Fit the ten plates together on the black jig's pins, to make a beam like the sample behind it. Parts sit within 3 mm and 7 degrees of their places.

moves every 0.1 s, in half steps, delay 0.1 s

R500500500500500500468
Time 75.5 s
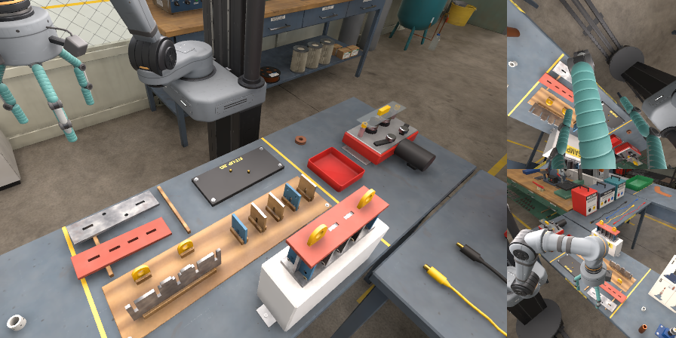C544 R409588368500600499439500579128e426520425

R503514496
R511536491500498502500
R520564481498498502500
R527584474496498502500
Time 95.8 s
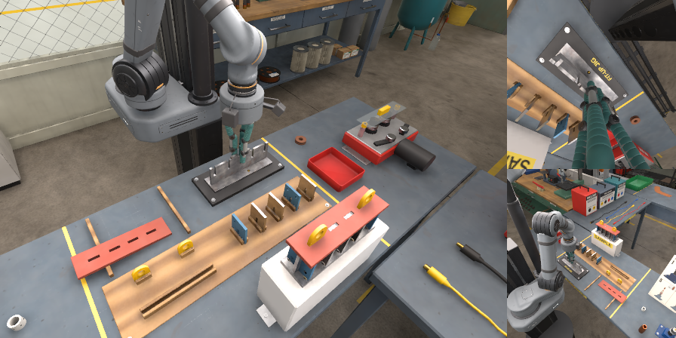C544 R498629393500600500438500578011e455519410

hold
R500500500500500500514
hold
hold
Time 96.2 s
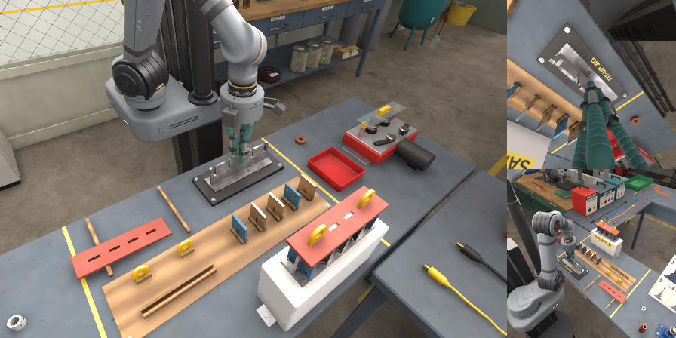C544 R498629393500600500438500578013e455519410

hold
hold
R500490500
R500476500
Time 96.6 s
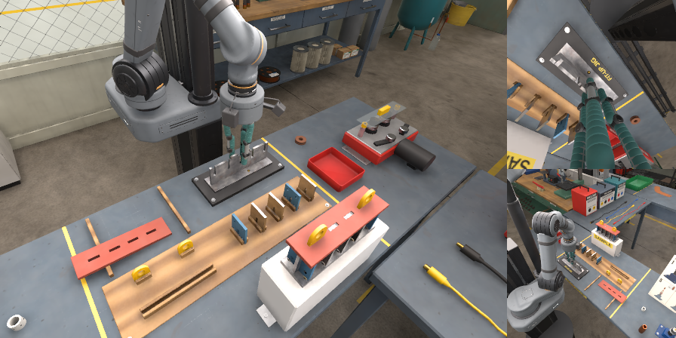C544 R499628393500600500438500578025e454519410

R502464500500496500500
R504460500500492500500
R509466495500482500500
R515476488500470502500
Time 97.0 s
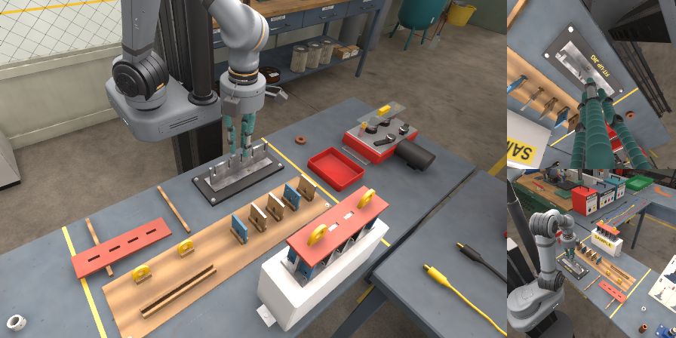C544 R499621393501600500434501575025e451518412

R520488483502464502500
R524496481502464500500
R524500481500464500500
R524502481500464500500
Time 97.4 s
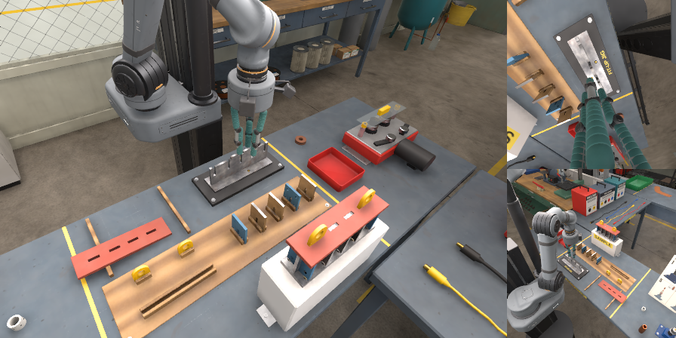C544 R504619389500600501417500555025e454519410

R524504481500464498500
R524504479500464498500
R524502479500464498500
R524504481500464500500
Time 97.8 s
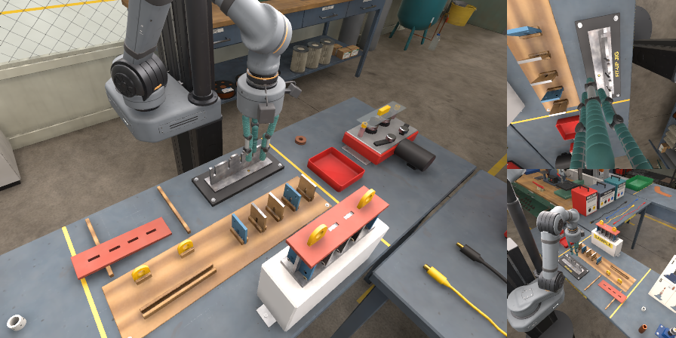C544 R510619385500600501404500527025e460522406

R524504481500462500500
R526504481500462498500
R524504481500464498500
R524504481498464498500
